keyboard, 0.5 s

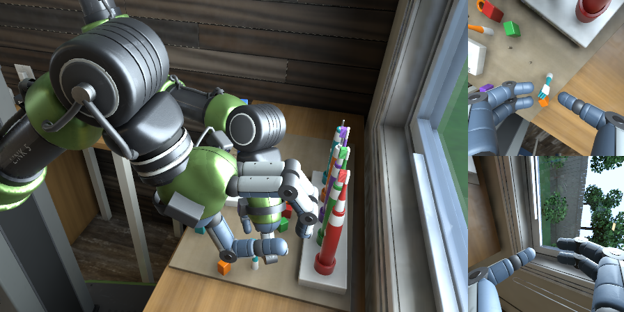R 68 282 242, 88 43 -20, 42 -90 -5, 29, tips 0 -24 129, 12 23 131, -12 23 131. L 48 535 449, -3 99 14, 25 14 -96, 33, tips 0 25 130, 12 -25 131, -12 -25 130. Base. Camera 623, 1 60 80, 100 -1 0

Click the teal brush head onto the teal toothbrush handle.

L> f43 w1 e1
